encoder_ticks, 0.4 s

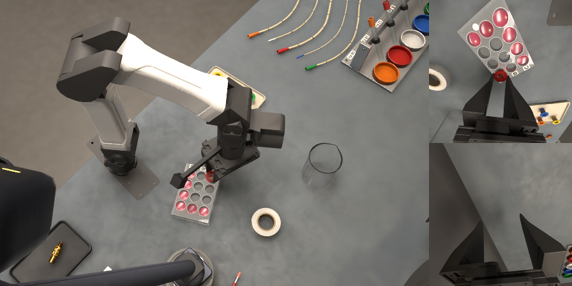R joints 0 25 76 80 89 -1, 397 -296 115, 0 1 -100, -2 100 1, 75. L joints 50 -2 125 57 90 37, 179 120 42, 0 1 -100, 22 98 1, 25. Camera -65 -141 909, 31 32 -89, 72 -69 0
2052,2327,2913,2953,3063,2037,75,2614,2030,3466,2701,3075,2470,25

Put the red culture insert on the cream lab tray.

2052,2327,2913,2953,3063,2037,75,2521,2006,3418,2770,3075,2370,24
